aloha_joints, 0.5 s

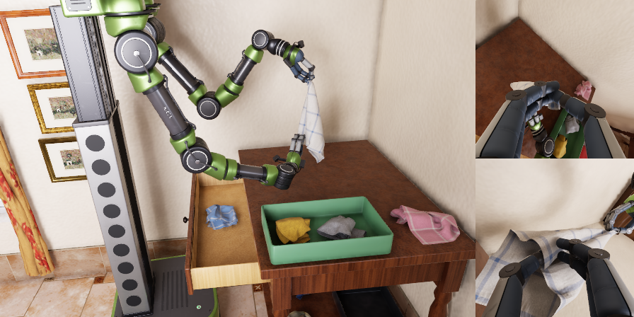R joints -5 15 57 96 -50 -108, 653 5 958, 47 69 54, -31 -45 84, 4, tips 0 -10 144, 12 11 146, -12 11 146. L joints -16 32 113 22 -77 133, 693 18 1204, 64 -6 -77, 37 -84 38, 0, tips 0 -1 139, 12 -1 142, -12 -8 145. Torso joints 651. Base. Camera 212 -1309 1542, 12 89 -43, 99 -16 -5
[-0.285, 0.551, 1.971, 0.382, -1.339, 2.326, 0.00, 0.000, -0.001, 0.139, 0.012, -0.001, 0.142, -0.012, -0.008, 0.145, -0.089, 0.256, 0.999, 1.675, -0.878, -1.889, 0.03, 0.000, -0.010, 0.144, 0.012, 0.011, 0.146, -0.012, 0.011, 0.146, 0.651, 0.000, 0.000, 0.000]

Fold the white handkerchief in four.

[-0.285, 0.551, 1.972, 0.382, -1.338, 2.326, 0.00, 0.000, -0.016, 0.129, 0.012, 0.013, 0.134, -0.012, 0.013, 0.134, -0.089, 0.260, 0.986, 1.682, -0.878, -1.900, 0.00, 0.000, -0.005, 0.145, 0.012, 0.004, 0.147, -0.012, 0.004, 0.147, 0.651, 0.000, 0.000, 0.000]
